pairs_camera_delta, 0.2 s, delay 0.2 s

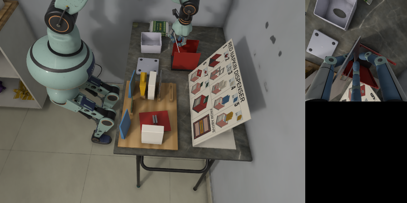R 130 -315 1143, -11 37 92, 99 12 7, 17, tips 0 -16 147, 15 8 147, -14 8 147. Base. Camera 901, 4 -57 -82

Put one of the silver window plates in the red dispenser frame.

position x=+0 y=-8 z=+5 rotation rx=-8.5 ry=-2.5 rz=-6.6 grip=-1 thumb thumb_x=+0 thumb_y=+0 thumb_z=+0 index index_x=-1 index_y=+0 index_z=+0 middle middle_x=-1 middle_y=-1 middle_z=+0 | base forward=+0 left=+0 turn_left=+0.0
